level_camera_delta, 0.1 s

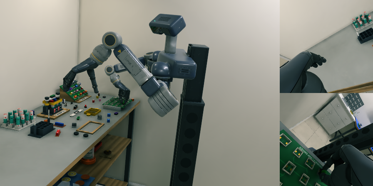R -59 605 1974, 0 97 -23, 97 -6 -24, 0, tips 15 36 124, 16 57 125, 7 45 62, -10 43 56, -22 42 50. L -207 320 1172, 0 100 0, 100 0 -5, 96, tips 15 12 123, 21 -106 124, 4 -106 125, -13 -107 122, -28 -104 102. Base. Camera 650, 2 26 97, 100 -9 0

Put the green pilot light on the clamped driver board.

R500499501t500502499i500497499m500500500r500500500l501500500 L500500500 B500500500
